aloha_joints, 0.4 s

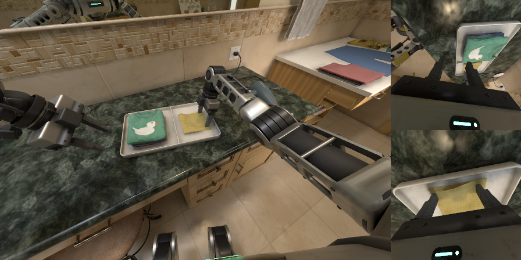R joints 63 2 -35 38 42 -93 -82, 590 -96 23, -4 18 -98, -98 -21 0, 90. L joints 35 68 -25 126 -90 84 132, 382 231 167, 21 -41 -89, 97 -3 25, 49. Torso joints 346. Base. Head -6 48. Camera 118 -8 462, 67 -7 -74, -10 -99 0
[0.603, 1.188, -0.429, 2.197, -1.578, 1.459, 2.300, 0.45, 1.093, 0.027, -0.603, 0.658, 0.728, -1.626, -1.435, 0.82, 0.346, 0.000, 0.000, 0.000, -0.104, 0.836]

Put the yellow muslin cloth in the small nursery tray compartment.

[0.604, 1.186, -0.430, 2.195, -1.579, 1.461, 2.300, 0.45, 1.090, 0.023, -0.605, 0.647, 0.726, -1.614, -1.441, 0.82, 0.346, 0.000, 0.000, 0.000, -0.104, 0.836]
